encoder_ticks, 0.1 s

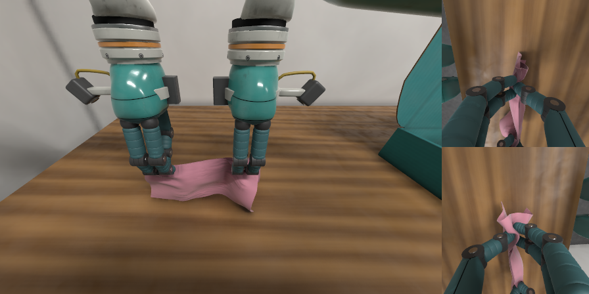R joints 76 35 -65 107 77 -95 -96, 381 -37 891, -2 0 -100, -100 0 2, 0, tips 0 -8 145, 12 4 147, -12 4 147. L joints 76 46 -68 113 -99 91 81, 380 94 892, -3 0 -100, 100 0 -3, 0, tips 0 6 146, 12 -6 147, -12 -5 147. Torso joints 482. Base. Head 0 35. Camera 196 0 1055, 82 0 -57, 0 -100 0
2909,2452,1308,3270,2923,964,960,0,0,-8,145,12,4,147,-12,4,147,2913,2572,1278,3332,917,3084,2967,0,0,6,146,12,-6,147,-12,-5,147,482,0,0,2048,2046,2446

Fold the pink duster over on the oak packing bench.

2902,2443,1302,3225,2926,975,925,0,0,16,131,12,-16,136,-12,-16,136,2904,2562,1275,3285,924,3073,2928,0,0,-20,131,12,13,136,-12,17,136,482,0,0,2048,2046,2446
